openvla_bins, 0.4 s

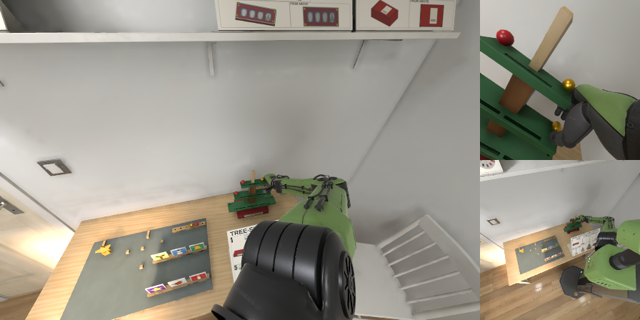R 164 162 963, -1 63 78, -17 -77 62, 31, tips 15 24 124, 24 69 125, 6 70 126, -10 40 66. Base. Head -60 39. Camera 902, 0 -78 -63

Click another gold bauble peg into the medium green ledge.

129 118 120 125 128 127 82 128 129 129 128 128 128 128 128 128 128 128 128 128 128 128 128 128
